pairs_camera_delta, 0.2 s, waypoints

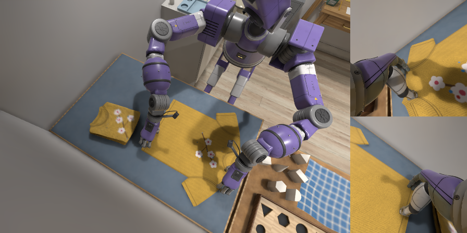R -109 110 784, -3 40 92, -49 79 -36, 64, tips 15 7 125, 21 87 125, 4 86 125, -12 88 122. L 219 282 721, -3 40 92, 49 -79 36, 65, tips 15 -7 125, 21 -87 126, 4 -87 125, -12 -87 122. Base. Camera 785, 3 -40 -92

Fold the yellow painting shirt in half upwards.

R: position x=+0 y=+1 z=+2 grip=+1 thumb thumb_x=+0 thumb_y=+0 thumb_z=+0 index index_x=+0 index_y=+0 index_z=+0 middle middle_x=+0 middle_y=-1 middle_z=+0 ring ring_x=+0 ring_y=+0 ring_z=+0 | L: position x=+0 y=+1 z=+2 grip=+1 thumb thumb_x=+0 thumb_y=+1 thumb_z=+0 index index_x=+0 index_y=+0 index_z=+0 middle middle_x=+0 middle_y=+1 middle_z=+0 ring ring_x=+0 ring_y=+0 ring_z=+0
